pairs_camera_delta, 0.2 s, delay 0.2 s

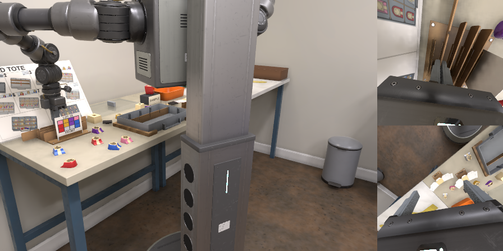R 169 -384 1428, -1 94 33, -87 16 -47, 110. L -550 -6 1164, -1 94 33, 81 20 -55, 3. Base. Camera 425, 1 -94 -33

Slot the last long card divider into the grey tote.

R: position x=+0 y=+0 z=+0 | L: position x=+0 y=-14 z=-5 grip=-3
